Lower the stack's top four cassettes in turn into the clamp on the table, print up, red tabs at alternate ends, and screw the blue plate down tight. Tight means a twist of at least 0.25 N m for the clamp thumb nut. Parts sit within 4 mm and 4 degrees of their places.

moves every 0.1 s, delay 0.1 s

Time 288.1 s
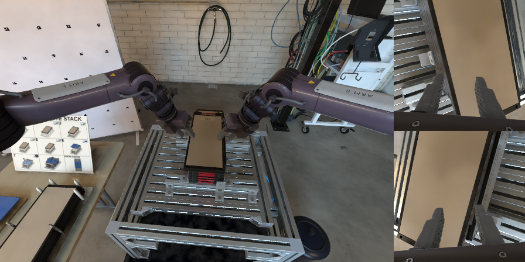C542 R525613364462589525592532524041e597540287 L491613367542589517585468460041e408543303

R498522513500501500500 L505522513
R497523512 L505523511
R497519506 L504519505501501500500
R497513500 L503514500
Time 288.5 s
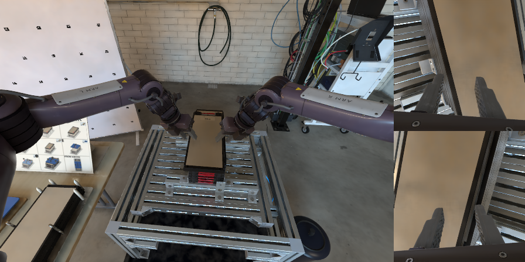C542 R524622369462589525592532523041e593544291 L493621373542589516585467459041e413547306

R495507498 L505508497
R492504498 L508504496
R489503499 L511502496
R484503499 L516502496
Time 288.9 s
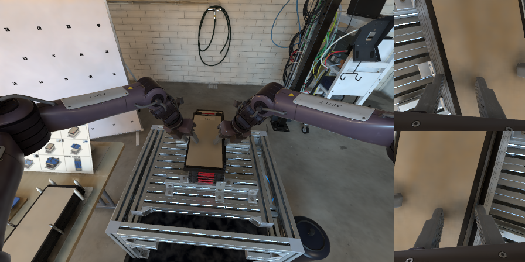C542 R523626371463589526592532522042e591546293 L495626374541589518586469459042e415549308

R480502499 L520501495
R477502499 L524501494
R475502499500496503507 L525501494499503497507
R475502499 L525501493
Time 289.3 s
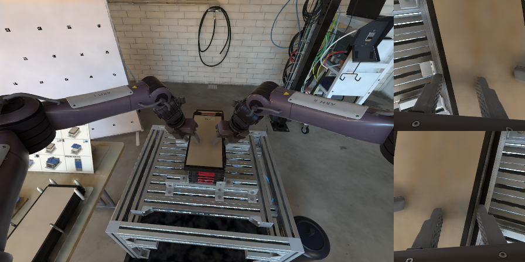C542 R522626371467591526594528519045e588545295 L495626374537591519588472462045e418548310

L525501493500506494500
hold
hold
hold
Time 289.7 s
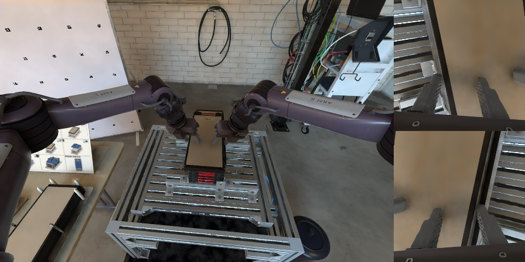C542 R522626371469591526594527518045e588545295 L496626374536591520589473463046e418548310

hold
R475500499 L525499493
R475497499e494501503 L524496493
R476493498e495498502 L524492493
R476487497 L524486492e504496501
R476479492 L524479487501506493500
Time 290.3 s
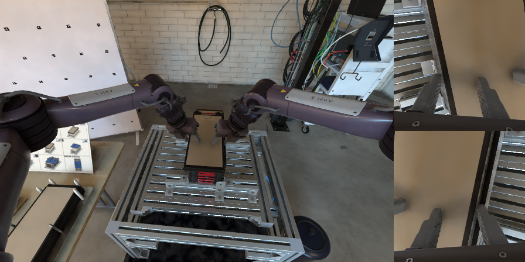C542 R522625370469592525595527518046e587543293 L496625373536592519589473463046e418547308

R476472486504494507500 L523472480502505493500
R476471475505493507500 L523470470503505493500
R477473468 L524473463
R478479464 L525478460
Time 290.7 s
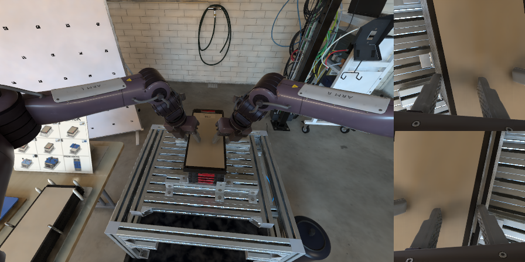C542 R522616361469591527595527518047e594539288 L495616364535591521590474464047e411543305

R479484466 L526483462
R479488475 L525487472
R478490486 L524490482
R477492494 L523491489
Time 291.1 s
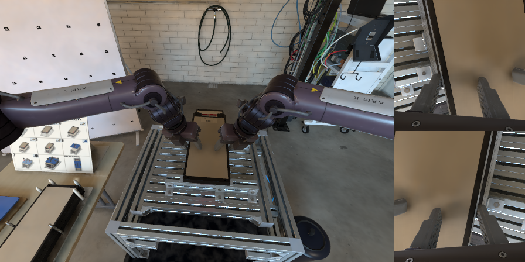C542 R522614351469591526594527518047e600539284 L496614354535592520590474464047e407542303

R476492497503493506500 L523492493
hold
hold
hold
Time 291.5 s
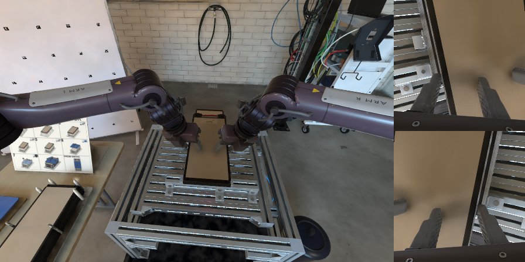C542 R522614350469591526595527518047e600538284 L496614353535592520590474464047e407542303

hold
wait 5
B500501500
B499505500
B497511501
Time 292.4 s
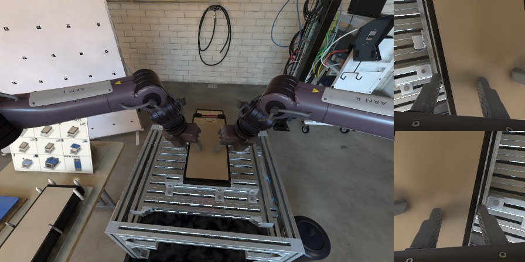C542 R522614350469591526595527518047e600538284 L496614353534592520590474464047e407542303

B495518501
B494525501
B492531501
B491536502
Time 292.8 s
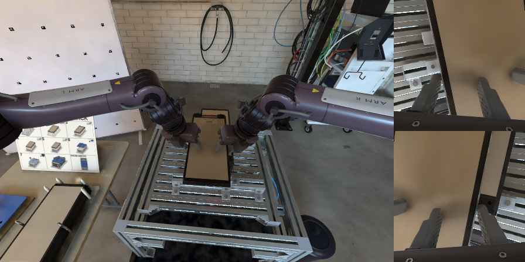C542 R522614350469591526595527518047e601538284 L496614353534592520590474464047e408542303

B490541502
B488546502
B487551503
R475491498 B486555503
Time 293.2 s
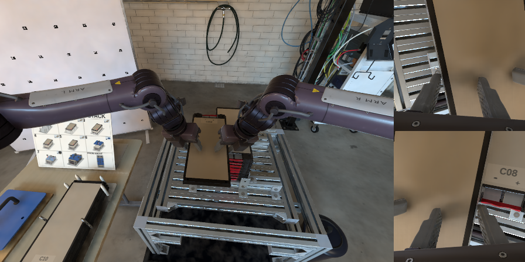C542 R522614350469591526595527518047e602538284 L496614353534592520590474464047e410542303

B485558503
B484562503
B484564503
B484566503
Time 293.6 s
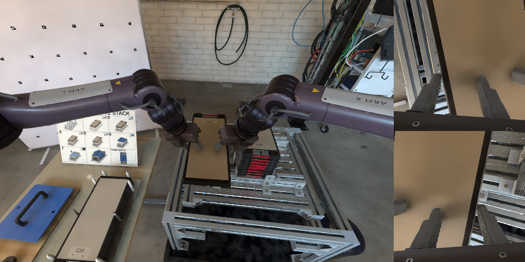C542 R522614350469591526595527519047e603538284 L496614353534592520590474464047e411542303

B483567503
B483567503
B483567503
B483566504
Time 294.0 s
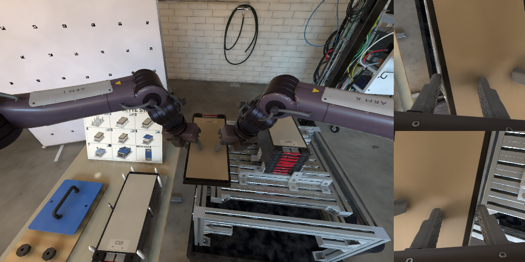C542 R522614350469591526595526519047e604538284 L496614353535592520590474464047e411542303

B483565503
B484563503
B485560503
B486557503
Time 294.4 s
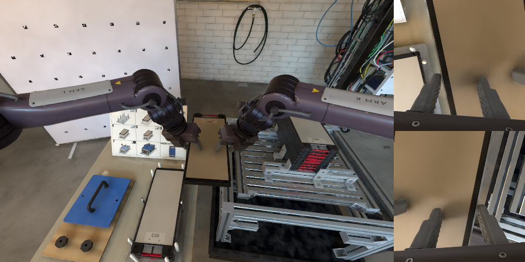C542 R522614351469591526595526519047e604538285 L496614353535592520590474464047e411542304

B487553503
B488549502
B489544502
B490538502
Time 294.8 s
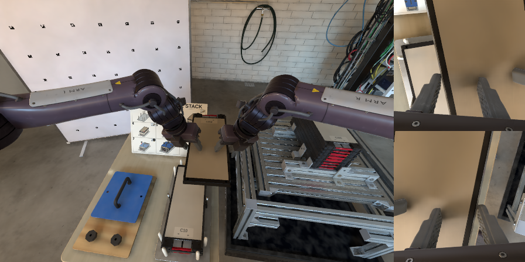C542 R523614351469592526595526519047e603538284 L496614353535592520590474464047e411542303

B491533502
B493527501
B495521501
B496515501
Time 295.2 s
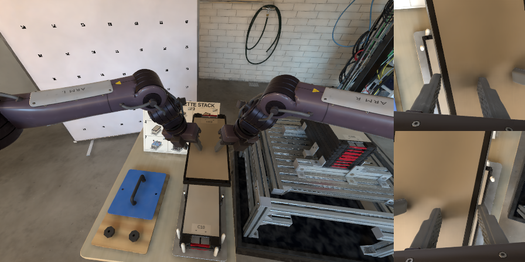C542 R523614351469592526595526519047e602538284 L497614353535592520590474464047e409542303

B498509500
hold
hold
hold
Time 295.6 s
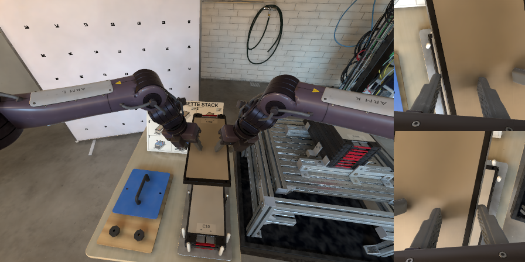C542 R523614351469592526595526519047e601538284 L496614353535592520590474464047e408542303

hold
hold
hold
hold
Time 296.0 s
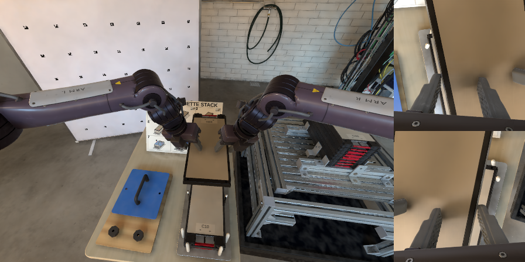C542 R522614350469591526595527519047e600538284 L496614353535592520590474464047e407542303

hold
hold
hold
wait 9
R477497493 L523496489
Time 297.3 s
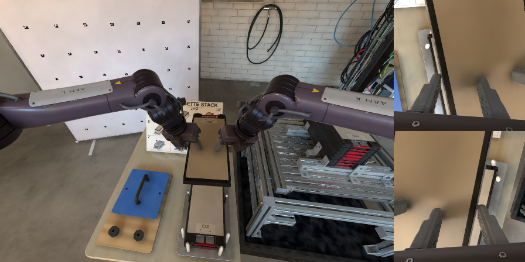C542 R522614350469591526595527519047e600538284 L496614353535592520590474464047e407542303

R476503486 L523503482
R476512478502494507500 L523511474
R476518471 L523518468501507492500
R476525466502494507500 L522524462500507492490
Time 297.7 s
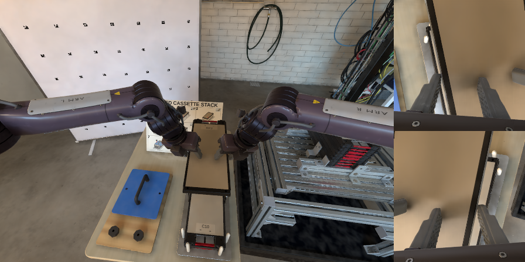C542 R522622342470592526595526518047e603542282 L496622345535592520589474464047e404546302

R476528463501494507500 L522527459
R477529464 L523529461500507492500
R477529468 L523529464
R476527477502495508500 L522527472500507492495
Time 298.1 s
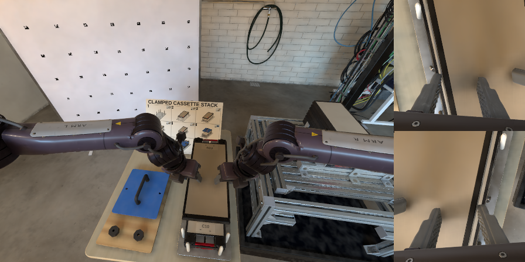C542 R522636329470592525595526518048e606548281 L496636333535592519589474463044e402552301

R476524485e499517502 L523524479
R476517492 L523518487500506492500
R477511497 L523512491
R477503499 L523503493
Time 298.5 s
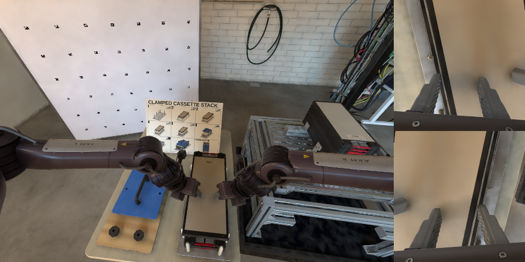C542 R522651324470592525595527517047e607556281 L495651327535592518589474462047e402561301

R477497499 L523496494
L522492495501505492504
hold
L523491495
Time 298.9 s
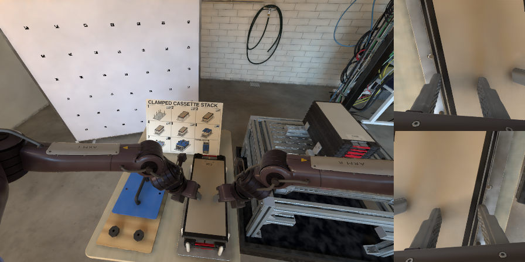C542 R521652324470592525595527517047e606557281 L495652327535592518589474462047e402562301

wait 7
R477492500 L523492495
R477494500 L523494495
R477496501 L523496496
R477497501502494508500 L523497496500505492500
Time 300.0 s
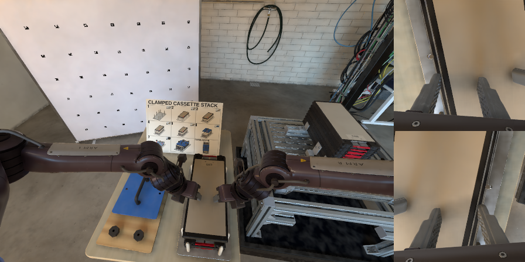C542 R522653324470592525595526517047e606558281 L495653327535592518589474462047e402562301

R477498501 L523498496
R477500501502495507500 L523500496
R477502500502495507500 L523501496e506505503
R477503500 L523503495
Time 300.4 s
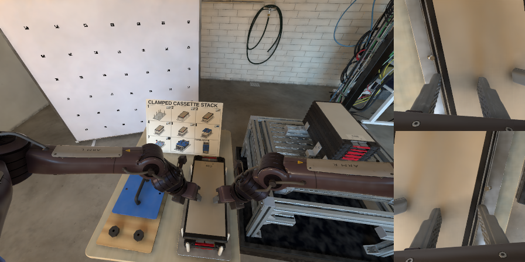C542 R522657324470592524595527517047e605560281 L496657327535592517589474463047e403564301

R477504500 L523504495
R477505500 L523505495
R477505499 L522505495
R477504499 L522504495
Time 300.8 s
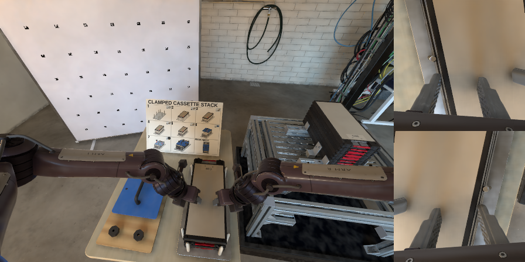C542 R522662324470592524595527517047e605562282 L496662327535592518589474463047e404566301

R477502500 L522502495500505492500
R477499500 L523499495
R477496500 L523496495
hold
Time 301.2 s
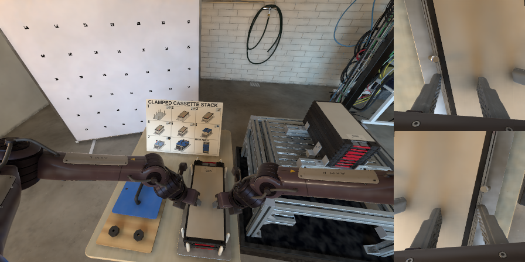C542 R522666324470592525595526518046e604565282 L495666328535592518589474462047e405568301

R477494500
hold
hold
R479494499 L521494495
R482495499 L518495495500505492500
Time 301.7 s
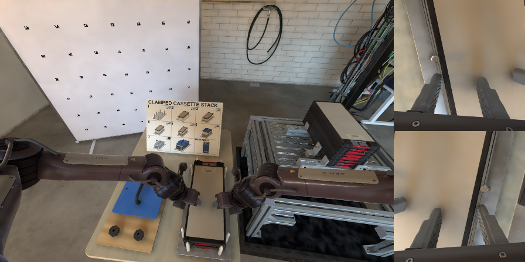C542 R522666325470592525595526518046e604565283 L495666328535592518589474462046e405568302

R487495499e502498499 L513495496
R491496498 L509496497500505493500
R496495497502496506500 L504495497
R500492497 L500493497501503496500
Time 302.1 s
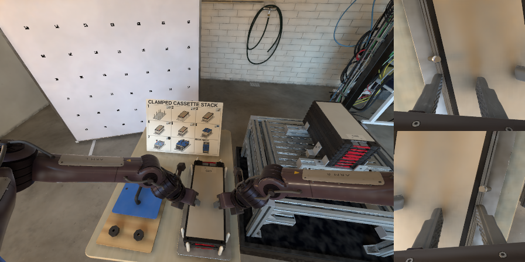C542 R522666324465590525593530521043e606564280 L495666327540590516586469460043e402568299

R503484496 L497484497
R505476495501500501510 L494476496501501499513
R509471494501501499500 L489473497502499501500
R514467496503501498500 L485472501503498501500e486483492
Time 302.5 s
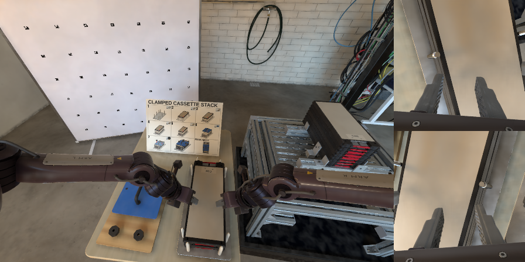C542 R524659323462589526592532522041e610562277 L493659327542589518585468458041e398566298

R525469498507502497500 L474480506506495502500
R536473498511504496490 L463491511510493503500
R543476497513505495500 L455499514513492504500
R545478498514505495500 L452501515514491504500
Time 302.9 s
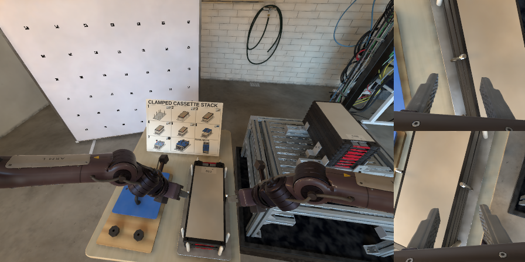C542 R537646322468587539594525522052e619556265 L480652331537588532589476462055e389561291

R546479499515505495500 L450503515514490504500
R547479499515506494500 L450503517514490505500
R547479499514506494500 L450503516514490505500
R546479499514505494500 L451502516514490504500e486499474
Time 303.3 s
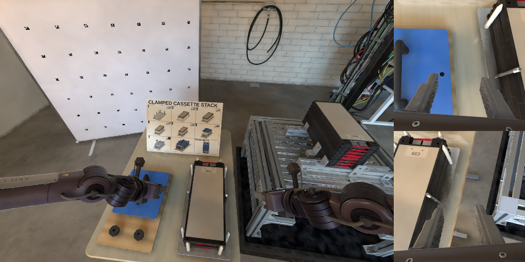C542 R558636322480578559598512518041e628555239 L458654339524580554595490472055e378561277

R544479499514505495500 L454502514513491504500e490499479
R538482498512504496500e494504449 L460501513512493503500e493501483
R525488498509503497500 L472501508508495502500e496501490
R513493500505502498500 L484500504505497502500
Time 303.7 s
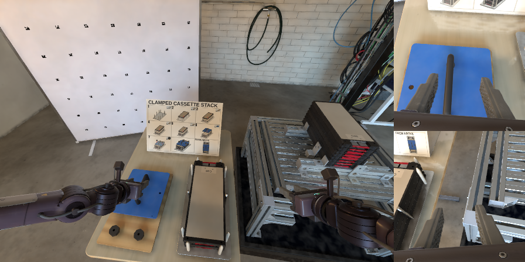C542 R576628321490566574599502513041e628557213 L439655345513570570599499483055e373561267

R506498500 L494500502
hold
hold
hold
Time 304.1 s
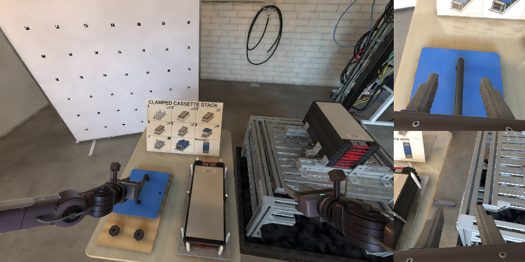C542 R578627321491565576599500512041e627557209 L436655346511568572599501485055e372561265

hold
hold
R499499500
hold
